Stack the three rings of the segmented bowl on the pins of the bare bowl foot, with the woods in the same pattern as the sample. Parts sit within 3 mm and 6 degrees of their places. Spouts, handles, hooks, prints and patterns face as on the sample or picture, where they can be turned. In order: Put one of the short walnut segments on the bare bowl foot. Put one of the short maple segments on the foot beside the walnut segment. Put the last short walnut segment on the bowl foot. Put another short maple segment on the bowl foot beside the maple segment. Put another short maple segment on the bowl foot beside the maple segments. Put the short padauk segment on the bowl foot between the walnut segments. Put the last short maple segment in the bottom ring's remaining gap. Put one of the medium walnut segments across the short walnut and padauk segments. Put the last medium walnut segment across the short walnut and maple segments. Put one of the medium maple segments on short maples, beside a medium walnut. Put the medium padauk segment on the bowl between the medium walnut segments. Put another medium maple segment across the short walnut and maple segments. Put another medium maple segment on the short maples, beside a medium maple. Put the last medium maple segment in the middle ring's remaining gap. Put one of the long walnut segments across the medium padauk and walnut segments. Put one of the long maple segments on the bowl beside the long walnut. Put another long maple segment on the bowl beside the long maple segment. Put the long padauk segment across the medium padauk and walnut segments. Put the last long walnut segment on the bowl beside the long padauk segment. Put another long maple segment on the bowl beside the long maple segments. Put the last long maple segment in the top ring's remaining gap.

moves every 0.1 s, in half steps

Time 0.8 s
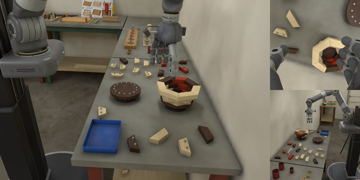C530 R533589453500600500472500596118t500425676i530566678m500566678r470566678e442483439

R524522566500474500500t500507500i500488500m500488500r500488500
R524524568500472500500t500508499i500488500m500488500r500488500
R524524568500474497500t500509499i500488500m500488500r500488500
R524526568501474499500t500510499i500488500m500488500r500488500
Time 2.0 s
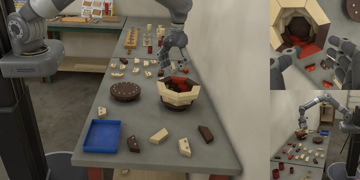C530 R550608498500600500421500561059t500456676i530538678m500538678r470538678e468502454

R523532564501474499500t500503500i500499500m500499500r500499500
R524534566500474500500t500511498i500496499m500496499r500496499
R524534566500474500500t500499501i500504501m500504501r500504501
R523534567500474497500i500503500m500503500r500503500
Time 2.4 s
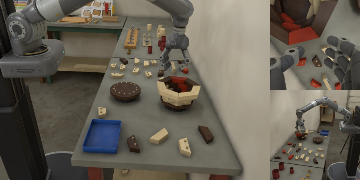C530 R555616513499600500410499544050t500462675i530536678m500536678r470536678e476512463

R523534564500476497500
R523536564501476499500
R523538564501474499500
R523538564501474499500
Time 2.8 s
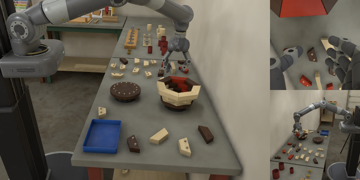C530 R560624528499600500403499525055t500460676i530538678m500538678r470538678e481523474

R523536564501476499500
R523536561499476499500
R521536557499476499500
R519534551501480499500
